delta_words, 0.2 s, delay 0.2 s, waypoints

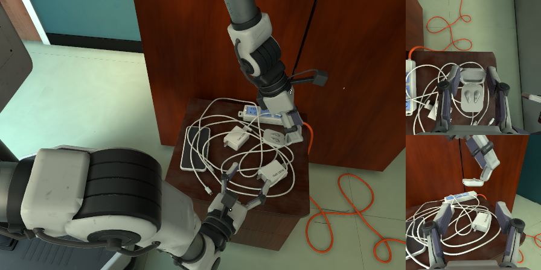R 112 617 352, 54 1 84, 84 1 -54, 72. L 225 565 452, 51 83 -22, -23 -11 -97, 43. Camera 1176, 0 79 61, 100 0 0

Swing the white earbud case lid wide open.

R left 5 up 1 near 8 tipaway 0 L right 32 down 36 away 59 tipaway 3 ccw 26 tipleft 7 close 9
